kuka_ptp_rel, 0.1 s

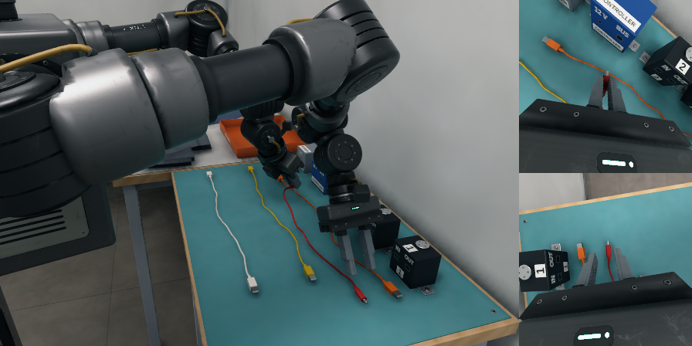R joints 101 -1 -135 83 -78 14 84, 533 -220 62, -6 -51 -86, -99 11 0, 31. L joints 99 7 -126 96 -62 -29 14, 616 129 61, 56 13 -82, 23 -97 0, 10. Torso joints 719. Base. Camera 97 -634 522, 43 79 -43, 88 -48 0

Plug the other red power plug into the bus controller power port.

R: PTP_REL {A1 0.21, A2 -0.52, A3 -0.92, A4 -0.57, A5 0.66, A6 1.09, A7 0.70}
L: PTP_REL {A1 0.15, A2 0.52, A3 -0.09, A4 0.41, A5 1.05, A6 -0.13, A7 -1.68}
L: GRIP(0.5)
